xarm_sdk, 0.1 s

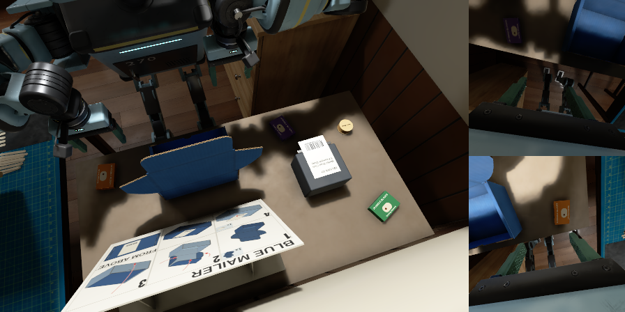R 407 -176 153, 0 0 -100, -4 -100 0, 86. L 344 177 202, 0 0 -100, 0 -100 0, 78. Base. Camera 782 53 735, -38 12 -92, 29 96 0
right.set_servo_cartesian([407.4, -175.5, 153.0, -179.9, 0.0, -2.0])
right.set_gripper_position(665)
left.set_servo_cartesian([343.6, 177.2, 202.0, 180.0, 0.0, 0.0])
left.set_gripper_position(603)
base.move(0.0, 0.0, 0.0)

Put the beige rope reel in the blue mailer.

right.set_servo_cartesian([418.4, -202.9, 124.0, -179.6, -0.4, -6.0])
left.set_servo_cartesian([363.6, 222.6, 187.0, 180.0, 0.0, 0.0])
